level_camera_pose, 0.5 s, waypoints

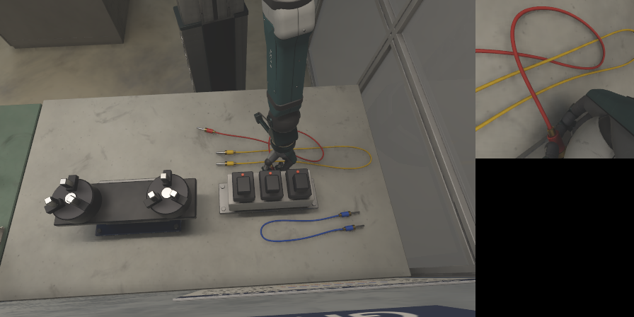R 95 805 289, -47 75 -46, 80 58 14, 1, tips 20 36 104, 19 58 106, 6 45 63. Base. Camera 844, -1 92 39, 100 1 0
R524701322453575454580558514001t500500500i500500500m500500500 B500500500

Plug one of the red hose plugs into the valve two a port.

R524701322453575454581558513000t501517491i504483490m500499501
